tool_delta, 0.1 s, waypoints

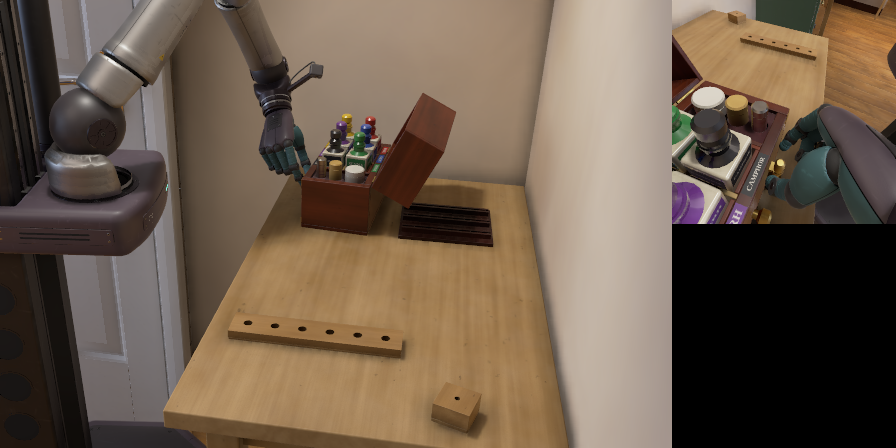R -45 586 1365, 44 89 -11, -23 -1 -97, 20, tips 15 23 125, 15 72 126, 6 43 75, -10 40 66, -22 39 59. Base. Camera 667, 1 45 89, 100 -3 0

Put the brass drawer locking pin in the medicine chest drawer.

R482500446500501500507t500495500i500505500m500500500r500500499l500500499 B500500500
